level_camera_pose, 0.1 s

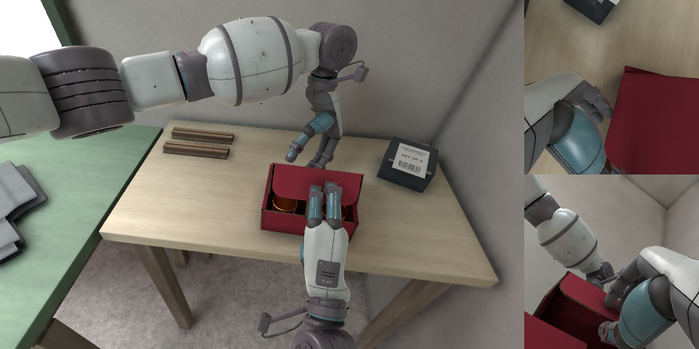R 120 400 333, 13 13 98, 2 -99 13, 26, tips 22 36 153, 30 81 154, 6 84 155. L 114 424 476, -50 70 -52, -61 -70 -37, 87, tips 21 -4 153, 29 -112 154, 6 -112 154. Base. Camera 522, 2 70 71, 100 -3 0
R530600333513513598502401513026t500500500i500500500m500500500 L528606369450570448439430463087t500500500i500500500m500500500 B500500500

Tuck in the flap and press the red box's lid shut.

R530602333511530595504405530034t500496501i500503501m501504499 L528606368456572446439432459086i502502501
